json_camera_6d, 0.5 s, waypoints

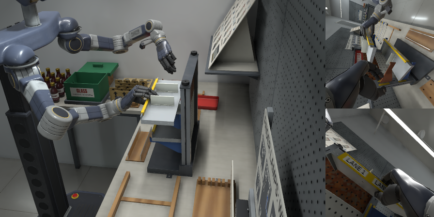R -30 -41 1304, 97 22 -6, 17 -87 -46, 2, tips 16 37 124, 21 54 125, 3 54 125, -12 52 121, -27 60 109. L 50 -192 1564, 62 73 29, 18 -49 85, 24, tips 15 -27 124, 24 -66 125, 6 -66 125, -10 -40 66, -21 -39 60. Base. Camera 912, -4 -87 -50
{"right": {"position": [-0.030, -0.041, 1.304], "rotation": [0.152, -0.442, 0.884, 0.170, -0.870, -0.464], "gripper": 0.002, "thumb": [0.016, 0.037, 0.124], "index": [0.021, 0.054, 0.125], "middle": [0.003, 0.054, 0.125], "ring": [-0.012, 0.052, 0.121], "little": [-0.027, 0.060, 0.109]}, "left": {"position": [0.050, -0.192, 1.564], "rotation": [-0.767, 0.470, 0.435, 0.181, -0.493, 0.851], "gripper": 0.024, "thumb": [0.015, -0.027, 0.124], "index": [0.024, -0.066, 0.125], "middle": [0.006, -0.066, 0.125], "ring": [-0.010, -0.040, 0.066], "little": [-0.021, -0.039, 0.060]}, "base": [0.000, 0.000, 0.000]}

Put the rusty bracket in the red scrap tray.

{"right": {"position": [-0.030, -0.039, 1.301], "rotation": [0.153, -0.441, 0.884, 0.167, -0.870, -0.463], "gripper": 0.000, "thumb": [0.022, 0.082, 0.095], "index": [0.019, 0.031, 0.112], "middle": [0.005, 0.041, 0.118], "ring": [-0.011, 0.045, 0.118], "little": [-0.027, 0.060, 0.108]}, "left": {"position": [0.047, -0.157, 1.535], "rotation": [-0.770, 0.473, 0.428, 0.175, -0.489, 0.855], "gripper": 0.023, "thumb": [0.015, -0.028, 0.124], "index": [0.023, -0.067, 0.126], "middle": [0.006, -0.066, 0.125], "ring": [-0.010, -0.040, 0.066], "little": [-0.021, -0.039, 0.060]}, "base": [0.000, 0.000, 0.000]}
